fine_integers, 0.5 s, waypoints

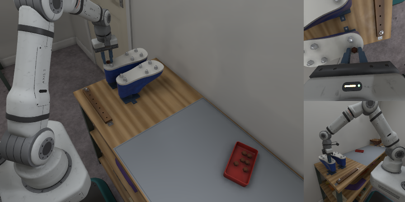R 488 364 153, 0 0 -100, -98 18 0, 24. Base. Camera 148 -484 810, 40 55 -73, 82 -57 2
48832,36442,15349,-20115,24112,-75,2368,0,0,0

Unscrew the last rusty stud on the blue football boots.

48829,36451,15302,-5330,30910,1,2368,15,1,0
